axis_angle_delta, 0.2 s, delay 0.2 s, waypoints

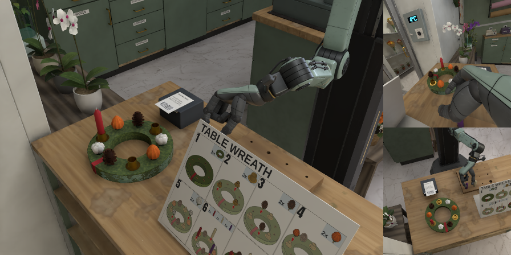R 621 -27 167, 69 4 -72, 6 -100 0, 19, tips 20 30 149, 20 83 150, 8 52 89, -13 48 79. Camera 1199 553 810, -51 -60 -61, -75 66 -1

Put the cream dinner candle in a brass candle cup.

position: -2.1 4.0 -1.1; rotation: 0.31 -0.94 0.11 0.4; gripper: 1.9; thumb: 0.0 0.0 0.0; index: 0.0 0.0 0.0; middle: 0.0 0.0 0.0; ring: 0.0 0.0 -0.1
